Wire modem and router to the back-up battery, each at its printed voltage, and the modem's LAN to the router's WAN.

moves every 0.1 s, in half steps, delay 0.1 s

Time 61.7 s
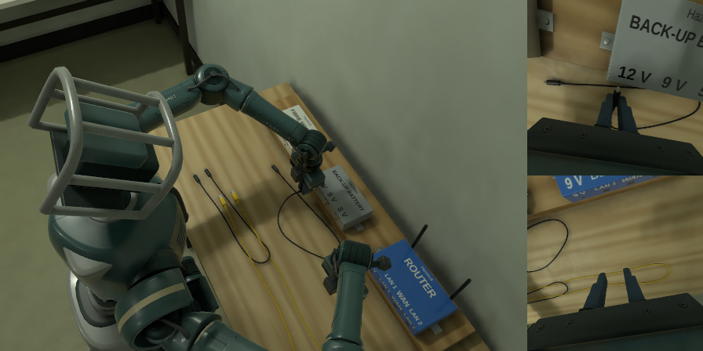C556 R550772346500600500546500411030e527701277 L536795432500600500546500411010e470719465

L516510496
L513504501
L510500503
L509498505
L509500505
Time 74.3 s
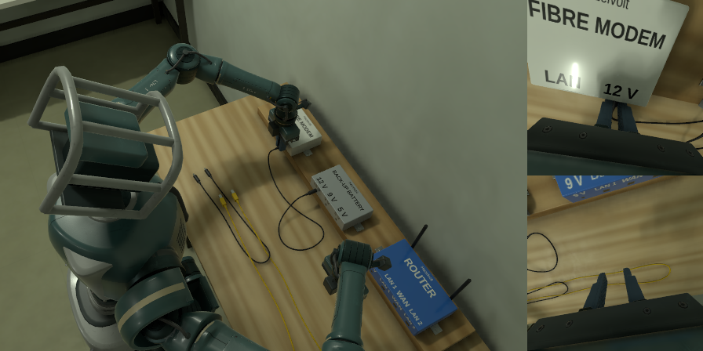C556 R550772346500600500546500411030e527701277 L519797475497600499545500411015e450718483

L500500500
hold
hold
L497488499
L495464498
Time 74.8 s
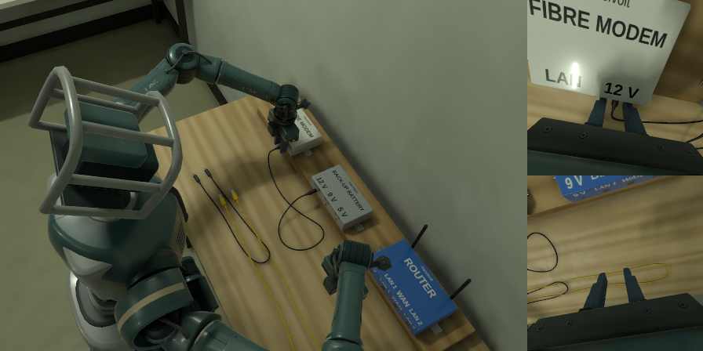C556 R549772346500600500546500411030e527701277 L519797475497600499545500411027e450718483

L478444488500500500503
L450436473
L434438464498500501500
L434444464
L440454468e452472515
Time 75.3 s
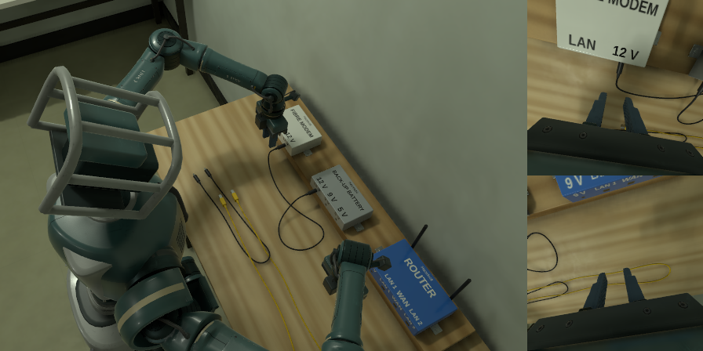C556 R549772346500600500546500411030e527701277 L506781468497600498545500411030e437710489

L450462473
L462472481
L475480486
L486490493
L494496496
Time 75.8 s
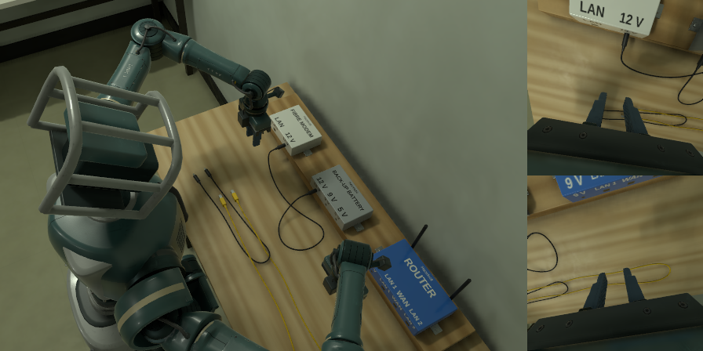C556 R549772346500600500546500411030e527701277 L497773464497600498545500411030e430706491

hold
hold
hold
B500502504
B499509516
B499517531
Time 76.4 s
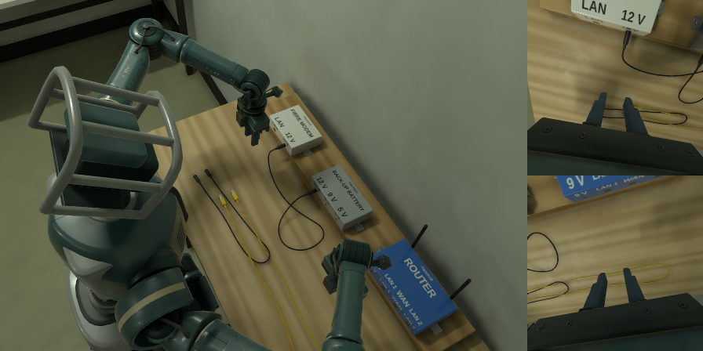C556 R549772348500600500547500411030e527701278 L496773464496600498546500411030e429706491

B499524543
B498527548
B498526548
B499521539
B499514526
